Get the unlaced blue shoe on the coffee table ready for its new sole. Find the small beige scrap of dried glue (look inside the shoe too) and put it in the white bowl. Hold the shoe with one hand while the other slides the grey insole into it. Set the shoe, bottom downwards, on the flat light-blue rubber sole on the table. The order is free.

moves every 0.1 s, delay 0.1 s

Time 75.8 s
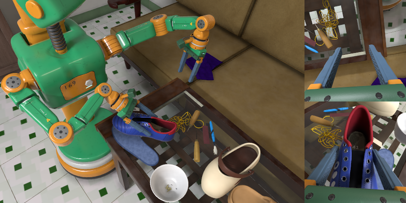C549 R499684379576559474467500406073e424656353 L533665430480597487446500584060e506625464

R484503476500520501500e505495503
R483503477500519501500e505495504
R483503478500519501500e505494503
R485502480500517500500e505492502
R488502484499513500500e505491502
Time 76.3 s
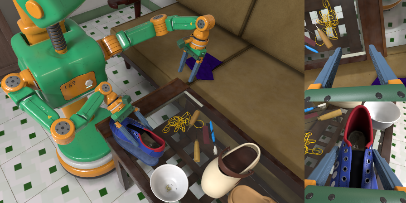C549 R490686367562560449437501423073e426653354 L533665430481597487446500584060e506625464

R492501490499508500500e503494501
Re502497501
R498499499
hold
hold
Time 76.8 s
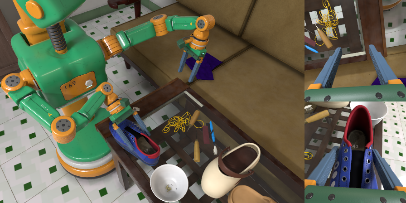C549 R488687364557559443430500429073e427650354 L533665430480597487446500584060e506625464

hold
hold
hold
L498500500
hold
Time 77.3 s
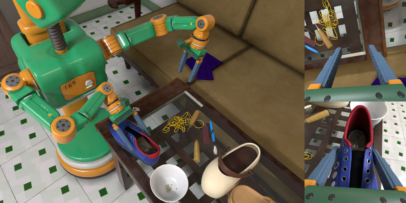C549 R488687364557559443430500429073e427650354 L533665430480597487446500584060e506625464

hold
L499499500
R500500501
R501502502e503497503
R502503503e504495503
